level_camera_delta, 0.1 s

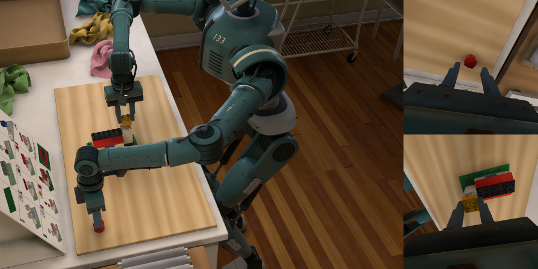R -212 1101 1341, 0 100 1, -95 1 -32, 31. L -261 1168 992, 1 100 -1, 31 -1 -95, 47. Base. Camera 2035, 2 66 75, 100 -3 0

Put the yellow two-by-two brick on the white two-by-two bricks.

R499503501500500500487 B500500500
